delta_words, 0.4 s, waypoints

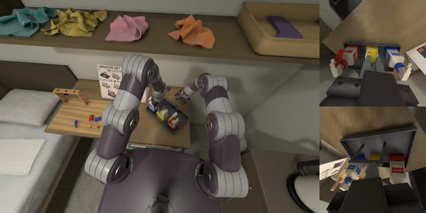R 121 755 524, -40 92 4, 64 31 -70, 0. L -7 713 453, 0 100 0, -61 0 79, 15. Base. Camera 916, 0 83 55, 100 0 0

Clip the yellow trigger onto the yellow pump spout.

R left 1 down 11 near 1 tipaway 0 open 1 L right 8 away 5 ccw 6 close 15
